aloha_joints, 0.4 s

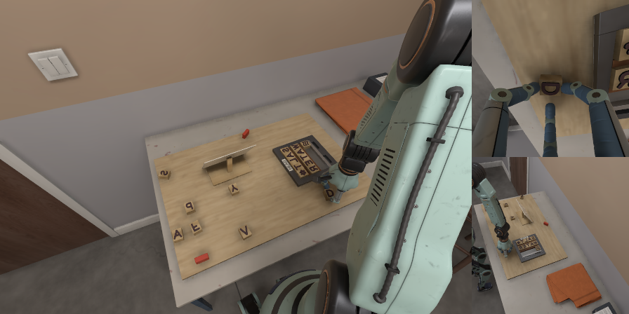R joints 45 27 130 3 15 -4, 240 -284 40, -2 -8 -100, 72 -69 4, 38, tips 0 -28 147, 23 15 147, -22 13 146. Torso joints 287. Base. Camera 41 180 711, 56 -25 -79, -40 -92 0
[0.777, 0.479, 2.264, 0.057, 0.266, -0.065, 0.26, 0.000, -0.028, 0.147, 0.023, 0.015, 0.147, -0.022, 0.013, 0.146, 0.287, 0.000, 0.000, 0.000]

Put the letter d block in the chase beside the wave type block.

[0.779, 0.460, 2.266, 0.054, 0.283, -0.063, 0.13, 0.000, -0.021, 0.145, 0.016, 0.008, 0.144, -0.017, 0.010, 0.144, 0.287, 0.000, 0.000, 0.000]
